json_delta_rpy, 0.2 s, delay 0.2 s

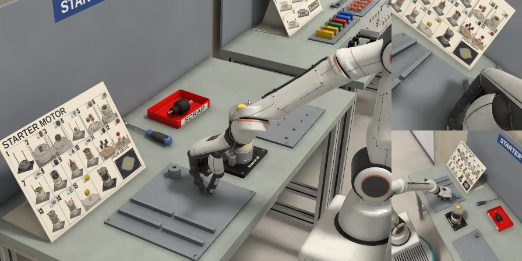R 505 124 29, 0 0 -100, 100 -4 0, 0, tips 21 53 176, 23 79 178, 9 62 102, -14 57 91, -30 56 82. Base. Camera -232 1410 1109, 44 -74 -51, -86 -52 0

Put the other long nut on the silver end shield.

{"arm": {"position": {"x": 0.9, "y": -0.3, "z": 6.2}, "middle": {"middle_x": 0.0, "middle_y": -0.3, "middle_z": -1.0}, "ring": {"ring_x": -0.4, "ring_y": 0.5, "ring_z": -2.4}, "little": {"little_x": -0.3, "little_y": 0.6, "little_z": -1.7}}}
